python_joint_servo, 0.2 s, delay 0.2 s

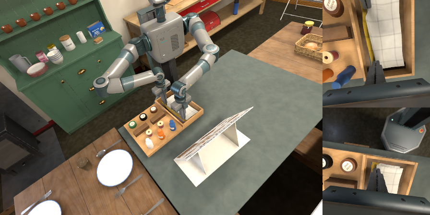R joints 92 56 -100 138 -95 84 73, 416 -250 44, 0 0 -100, -17 99 0, 3. L joints 87 -14 -90 59 87 -88 -97, 609 -215 44, 0 0 -100, -17 98 0, 2. Torso joints 622. Base. Camera 1253 -517 985, -64 17 -75, 46 87 -19
right.servo_j([1.613, 0.970, -1.740, 2.417, -1.658, 1.468, 1.276])
right.gripper.move(0.003)
left.servo_j([1.514, -0.253, -1.577, 1.024, 1.517, -1.543, -1.689])
left.gripper.move(0.002)
torso.move(0.622)
base.move(0.000, 0.000, 0.000)

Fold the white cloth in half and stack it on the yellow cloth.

right.servo_j([1.600, 0.980, -1.747, 2.412, -1.677, 1.463, 1.265])
left.servo_j([1.505, -0.265, -1.581, 1.005, 1.509, -1.535, -1.697])
left.gripper.move(0.003)
